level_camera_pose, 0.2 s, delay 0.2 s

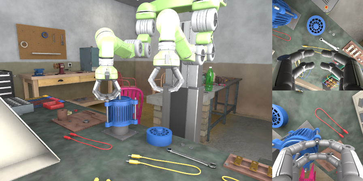R -127 181 753, -2 100 9, -98 -1 -22, 6, tips 18 -12 131, 18 11 131, -18 6 129, -18 -5 129. L 108 126 637, -1 100 -8, 100 0 -10, 16, tips 18 16 130, 18 -16 131, -18 -15 130, -18 15 131. Base. Camera 356, 0 18 98, 100 -1 0
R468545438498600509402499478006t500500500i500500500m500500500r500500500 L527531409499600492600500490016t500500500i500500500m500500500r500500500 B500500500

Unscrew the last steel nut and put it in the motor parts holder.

R469546439499600509400499495010t500497500i500503500m500503500r500497500 Lt500499500
